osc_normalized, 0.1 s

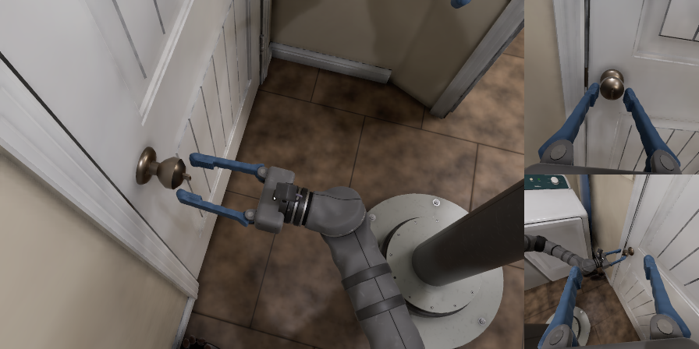R 422 -84 1250, 51 70 -50, 86 -45 25, 124. L 676 125 936, 100 -8 0, -8 -100 -4, 50. Camera 525 363 1663, 5 -34 -94, -98 -19 1

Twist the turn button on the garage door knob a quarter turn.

[0.000, 0.000, 0.000, 0.000, 0.000, 0.000, -1.00, -0.083, 0.007, 0.001, 0.000, 0.000, 0.000, -0.42]
